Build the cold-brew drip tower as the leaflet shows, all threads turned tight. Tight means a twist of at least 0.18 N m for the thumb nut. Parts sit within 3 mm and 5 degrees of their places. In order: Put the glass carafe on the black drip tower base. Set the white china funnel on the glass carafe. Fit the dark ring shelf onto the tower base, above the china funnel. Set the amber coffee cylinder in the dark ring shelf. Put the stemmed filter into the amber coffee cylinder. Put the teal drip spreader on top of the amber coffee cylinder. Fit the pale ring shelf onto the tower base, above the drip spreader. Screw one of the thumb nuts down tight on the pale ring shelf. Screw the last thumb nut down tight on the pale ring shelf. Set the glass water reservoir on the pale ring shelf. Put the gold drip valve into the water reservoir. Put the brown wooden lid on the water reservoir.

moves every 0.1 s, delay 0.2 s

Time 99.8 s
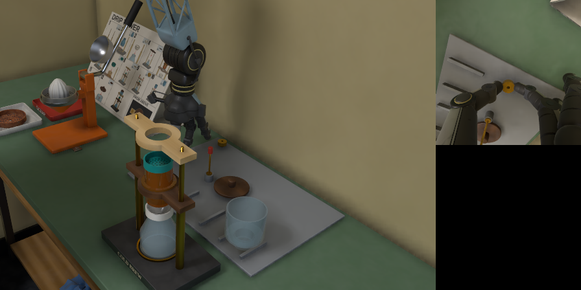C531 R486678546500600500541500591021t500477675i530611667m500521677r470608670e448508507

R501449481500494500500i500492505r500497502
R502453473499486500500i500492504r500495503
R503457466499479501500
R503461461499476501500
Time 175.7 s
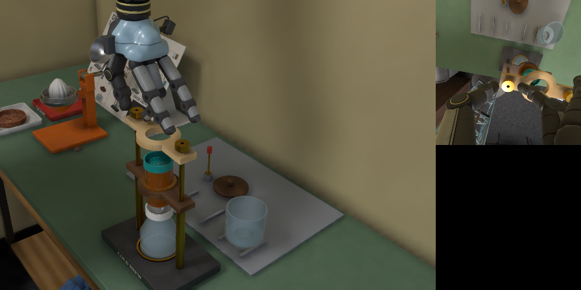C531 R467607466501600499582499443037t500468676i530625657m500529678r470622660e419433468

R499500500500444500500
R500500500500444500500r500501499
R500500500501444500500
R500499499501444501500e509499479
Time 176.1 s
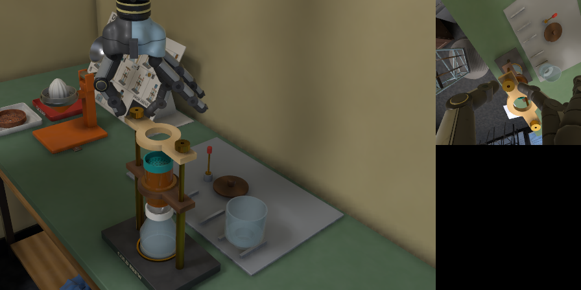C531 R467607466500600500597500522038t500468676i530625657m500529678r470624658e423431457

R500499499500444501500
R500500501500444500500
R500501500501444500500
R500500499501444500500
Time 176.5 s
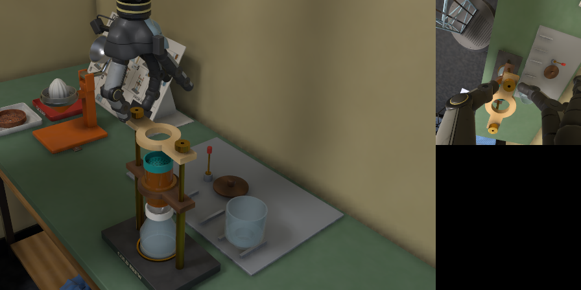C531 R467607466500600500549500587038t500468676i530625657m500529678r470623658e427431449

R500499499501443500500
R500500500500443500500
R500500500500444500500
R500501500500444501500
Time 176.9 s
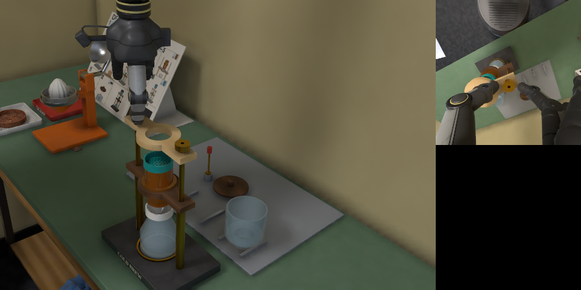C531 R467607466500600500469500595038t500468676i530625657m500529678r470623658e430432439

R500501499501444501500
R501501500501449500500
R500501500501456500500
R499501501500470500500
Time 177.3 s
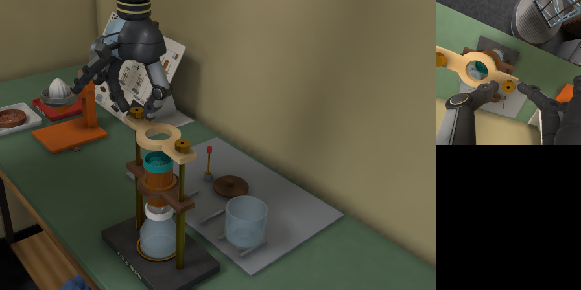C531 R467607466500600500409500541038t500468676i530625657m500529678r470623658e435434429

R500500500500487500500
hold
hold
Rt500501500
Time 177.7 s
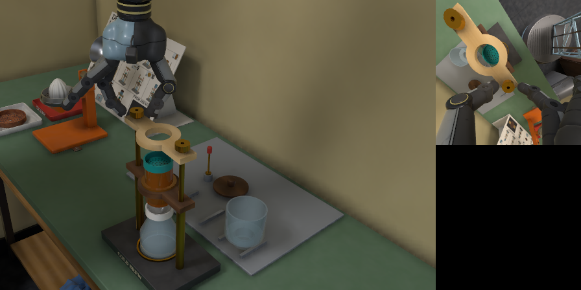C531 R467608466500600500400500497038t500468676i530625657m500529678r470623658e438436423

Rt500504500m500496500
Rt500505500m500495500
R500500500t500505500
Rt500505500m500495500
Rt500505500m500495500
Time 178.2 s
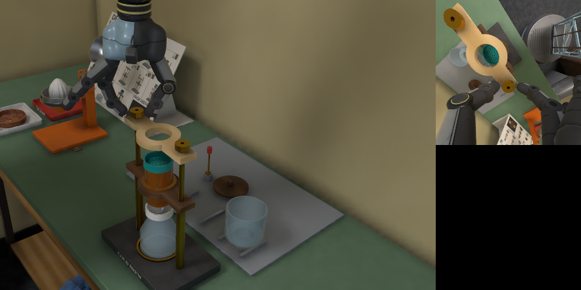C531 R467608466500600500400500498032t500471676i530625657m500527678r470623658e437436422

Rt500501500m500498500
Rt500504499i500497503m500494498r500499500
Rt500507497i500494505m500490496r500496503
Rt500509497i500493506m500487496r500492506
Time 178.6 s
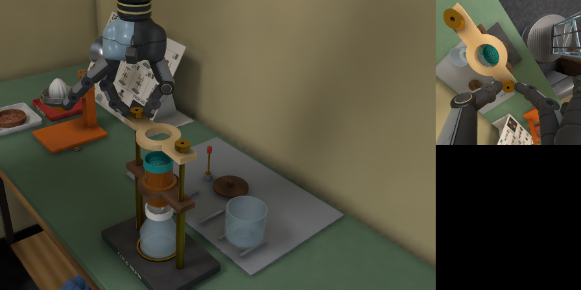C531 R467608466500600500400500498024t500475676i530625657m500523678r470623658e438436422

Ri500492506m500488496r500493505
R500499500500514500500i500492506m500488496r500495504
R500500500500536500500i500492506r500498501
R500500500500552500500i500492505
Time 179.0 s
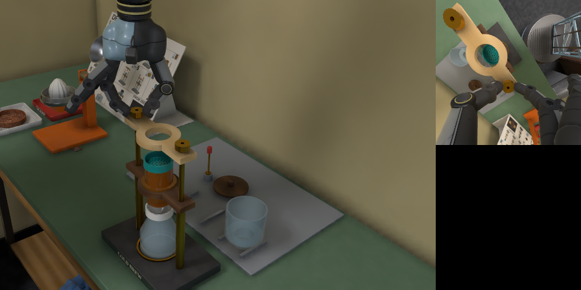C531 R467608466500600500400500499021t500477675i530617663m500521677r470609669e438436422

R500499500499557500500i500492505
R500499500499557500500i500492505r500502498e487494530
R500500500499556500500i500492505
R500500500499556500500i500492505
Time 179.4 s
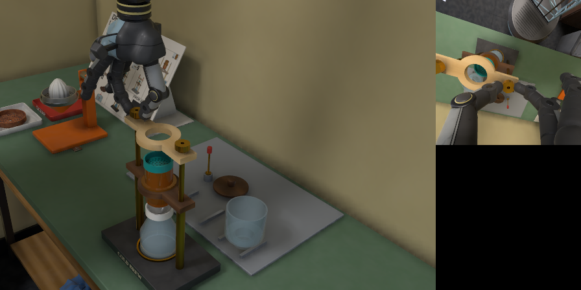C531 R467608466500600500426500567021t500477675i530607669m500521677r470604673e434434431

R500500500500556500500i500492504
R500500500500556500500
R500500500499556500500
R501500500499556500500i500497501
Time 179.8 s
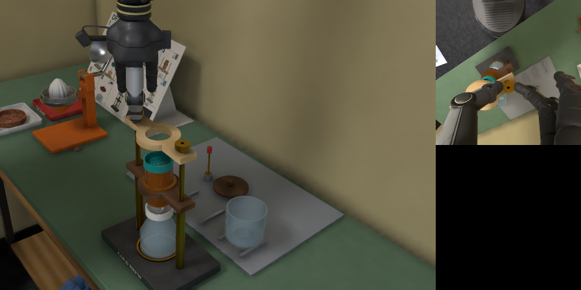C531 R467608466500600501498499600021t500477675i530598675m500521677r470602674e430432441

R501500499499556500500
R500500499499557500500
R500500499499557500500
R500500499499556500500
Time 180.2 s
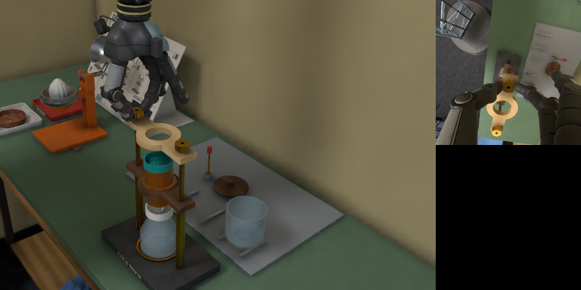C531 R467608466500600500572500569021t500477675i530594676m500521677r470602674e427432450

R500500499499556500500
R500500499499556500500
R500500499499556500500
R500500499500556500500e489504526
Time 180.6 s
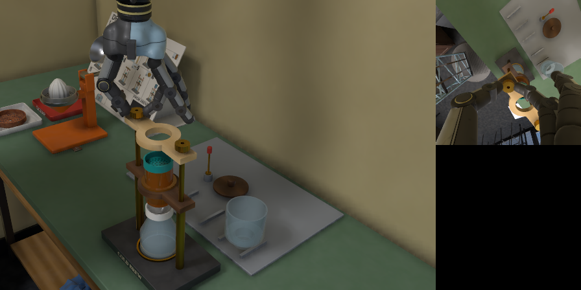C531 R468608467500600500600500493021t500477675i530594676m500521677r470602674e423432460

R500500499500556500500
R499500499499556500500
R499500499499556500500
R499500499499556500500
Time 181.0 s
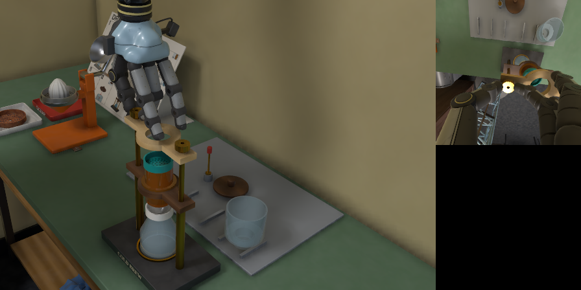C531 R468608466500600501563501422021t500477676i530594676m500521677r470602674e419434470

R500500499499555500500
R500500500499553500500
R499500500499552500500
R499500500499551500500
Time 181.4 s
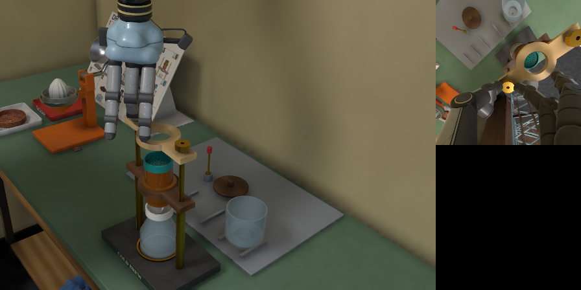C531 R468608466500600500487500401021t500476676i530594676m500520677r470602674e414437481

R500500500499550500500
R500500500500549500500
R500500500500548500500
R500500499499547500500e489515525
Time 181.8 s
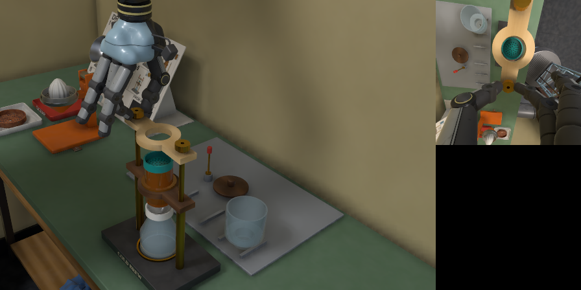C531 R468608466500600500423500436021t500477676i530594676m500521677r470602674e410442492

R500500500499542500500
R500500500499535500500
R501500500500522500500
R501500500500509500500
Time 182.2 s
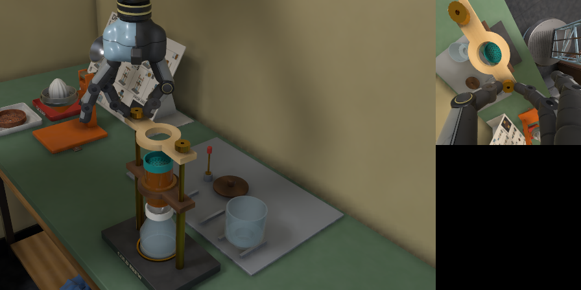C531 R467608466500600500400500495021t500477675i530594676m500521677r470602674e406447501

hold
R500500500500500500500
Rr500506497
R500500500500501500500t500503499m500495499r500503498
R500500500500502500500t500499500m500500501r500499500
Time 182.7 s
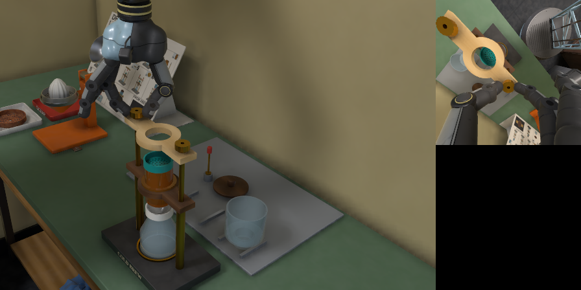C531 R467608466500600500400500509021t500477675i530594676m500521677r470602674e405449504

Rm500501500r500496502
R500500500500499500500t500499500r500495503
R500499500500486500500t500499500m500501499r500497502
R500499500500468500500t500498500i500504498m500502500r500500501e504491487
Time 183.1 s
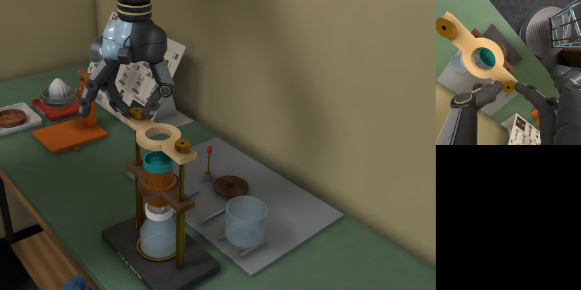C531 R467608466500600500401500511023t500476676i530594676m500522678r470602674e405449504

R500499499500456500500t500494500i500509496m500506500r500507496
R500499499501452500500t500493500i500516491m500506500r500513491
R500499500501452500500i500517490r500517488e510486477
R500499500501451500500t500497500i500516489r500513491
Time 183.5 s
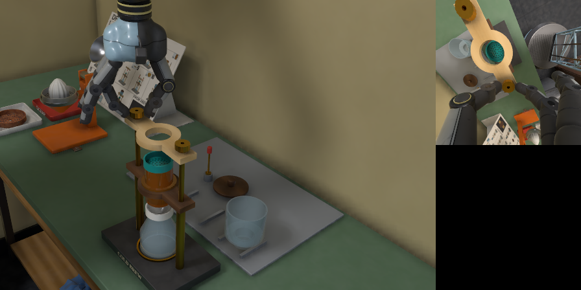C531 R467608466500600500404500472028t500474676i530597675m500525678r470602674e406446499

R500500500500451500500i500513491
R500499500500451500500i500510493r500506495
R500500499501450500500i500507495r500507494
R500499500501449500500i500504496r500507494
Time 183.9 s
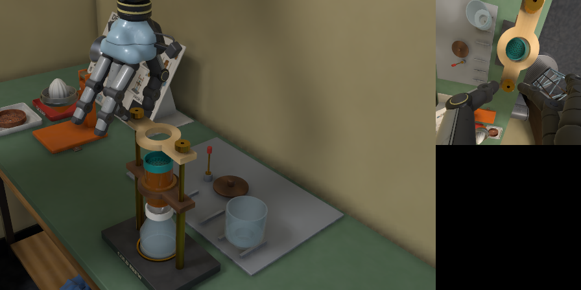C531 R468608466500600500446500416037t500469676i530617663m500529678r470617664e411440489

R500500499500448500500
R499499500500447500500
R499500500501445500500i500505496
R500499500501444500500i500505496
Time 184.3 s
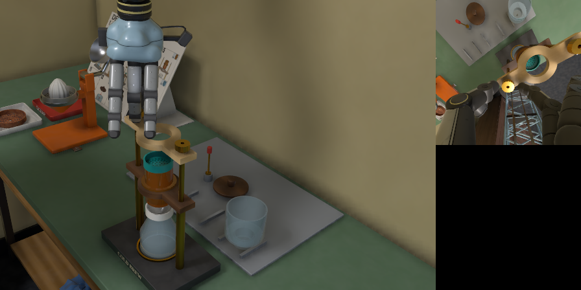C531 R468607466500600500517500401038t500469676i530621660m500529678r470624658e415436478

R500500499501444501500
R500500500500444501500e509496480
R500500500500444500500
R500499500501444500500
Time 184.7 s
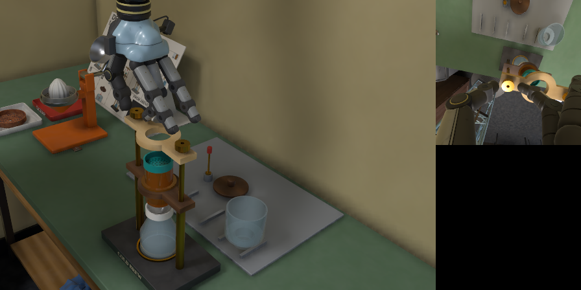C531 R467607466500600500583500445038t500469676i530624658m500529678r470624657e419433467

R500499499501445500500
R500500499501445500500
R500500500500444500500
R500500500500444500500
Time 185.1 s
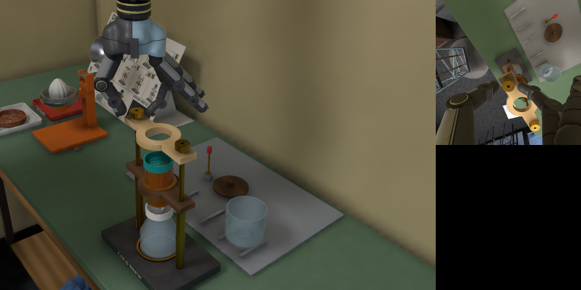C531 R468607466500600500597500523038t500469676i530625657m500529678r470624657e423432458

R500500500500445501500
R500500499501445501500
R500500499501444500500
R500499499501444500500
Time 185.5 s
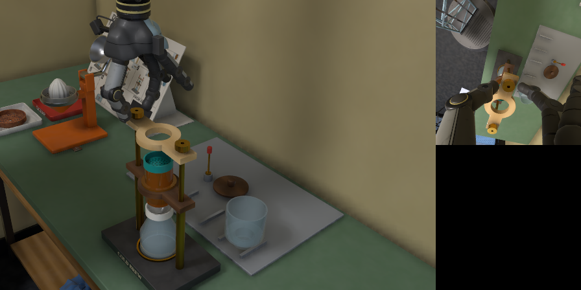C531 R467607466500600500549500587038t500469676i530625657m500529678r470624657e427431449

R500499500500444500500e508502481
R500500500500445500500
R500501501500445500500
R500500500501444501500
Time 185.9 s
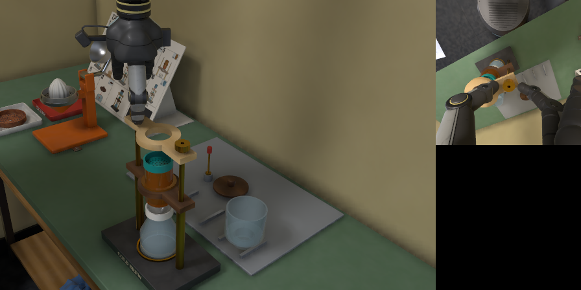C531 R467607466500600500469500595038t500469676i530625657m500529678r470624657e430432439

R500500499501444501500
R501501499501449500500
R500501500500459500500
R499501501500472500500
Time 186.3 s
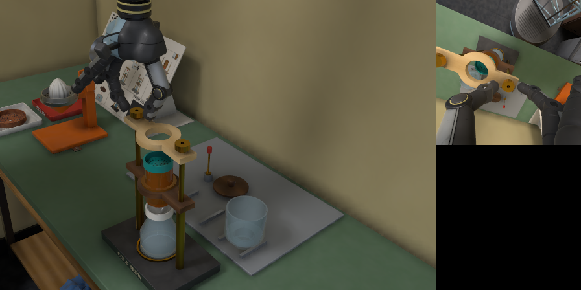C531 R467607466500600500410500543038t500469676i530625657m500529678r470624657e435434429

R500501500500487500500
hold
hold
hold
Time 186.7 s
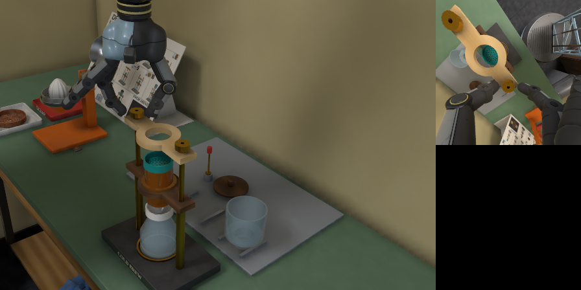C531 R467608466500600500400500500038t500469676i530625657m500529678r470624657e437436423

Rt500502500m500498500
Rt500505500m500494500
Rm500496500
Rt500505500m500496500
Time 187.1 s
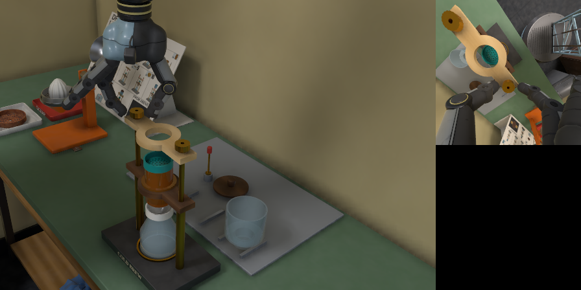C531 R468608466500600500400500501036t500469676i530625657m500529678r470624657e437436423

Rt500505500m500496500
Rt500504500m500496500
Rt500500501m500499500
Rt500503499i500499501m500495498r500499501
